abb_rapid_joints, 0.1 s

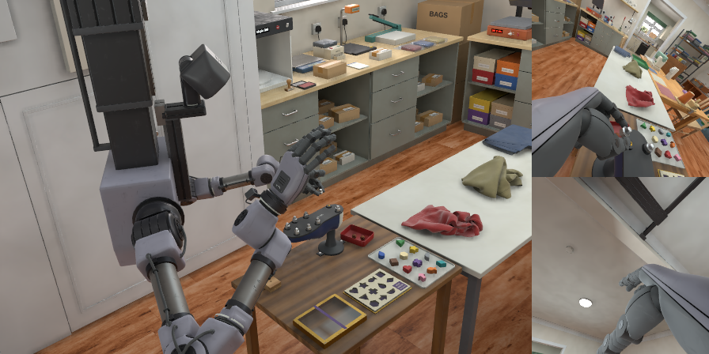R joints 14 71 139 -41 -36 125, 429 -272 720, 91 40 9, 0 -23 97, 96, tips 15 -12 123, 26 105 124, 5 106 125, -16 106 122, -40 102 103. L joints 2 43 103 44 -42 83, 582 431 221, 55 -68 -48, -68 -70 21, 5, tips 14 -31 124, 22 -59 126, 5 -44 67, -12 -42 59, -27 -39 54. Torso joints 470. Base. Camera 178 -1334 1232, 10 88 -46, 99 -15 -7
T_ROB_R: MoveAbsJ [14.0,71.2,138.6,-41.0,-35.7,125.1], vmax, fine, tool0;
T_ROB_R: g_MoveTo 96.0;
T_ROB_R: Set_thumb [15.0,-12.1,123.1];
T_ROB_R: Set_index [25.9,105.5,124.4];
T_ROB_R: Set_middle [5.0,106.4,125.3];
T_ROB_R: Set_ring [-16.1,106.2,121.7];
T_ROB_R: Set_little [-39.7,102.0,103.2];
T_ROB_L: MoveAbsJ [2.3,43.3,102.7,43.8,-42.1,82.7], vmax, fine, tool0;
T_ROB_L: g_MoveTo 5.5;
T_ROB_L: Set_thumb [14.1,-31.3,124.0];
T_ROB_L: Set_index [21.5,-59.4,125.7];
T_ROB_L: Set_middle [5.0,-44.3,66.7];
T_ROB_L: Set_ring [-11.6,-41.6,59.0];
T_ROB_L: Set_little [-27.4,-38.9,54.2];
Set_torso [470.1];
Set_base [0.0,0.0,0.0];

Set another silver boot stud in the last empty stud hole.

T_ROB_R: MoveAbsJ [13.8,71.7,138.5,-41.5,-35.9,126.0], vmax, fine, tool0;
T_ROB_R: Set_index [25.9,105.4,124.4];
T_ROB_R: Set_ring [-16.1,106.2,121.8];
T_ROB_L: MoveAbsJ [3.3,37.4,99.0,46.2,-34.1,78.3], vmax, fine, tool0;
T_ROB_L: g_MoveTo 0.0;
T_ROB_L: Set_thumb [16.1,-36.9,123.0];
T_ROB_L: Set_index [21.5,-54.3,124.3];
T_ROB_L: Set_middle [5.0,-44.3,65.7];
T_ROB_L: Set_ring [-11.7,-41.6,58.5];
T_ROB_L: Set_little [-27.4,-38.9,53.2];
